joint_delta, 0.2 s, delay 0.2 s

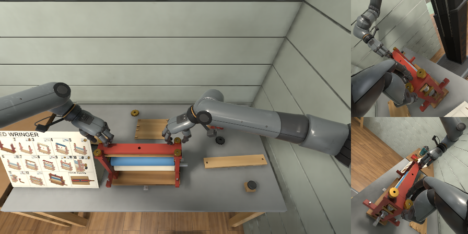R joints 52 50 -68 111 83 -49 -29, 476 -7 282, 0 1 -100, -1 100 1, 35, tips 17 21 124, 26 71 124, 6 73 125, -13 40 66. L joints 42 79 -58 100 121 -65 -86, 472 294 283, 1 0 -100, 22 98 1, 35, tips 17 -21 123, 26 -72 125, 6 -73 125, -13 -40 67. Torso joints 861. Base. Head 0 50. Camera 125 0 851, 64 0 -77, 0 -100 0

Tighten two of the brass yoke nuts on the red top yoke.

R504502501506495494510501t500500500i500503501m500499500r500500500 L503501502502499499504501t500500500i500499500m500500500r500500500
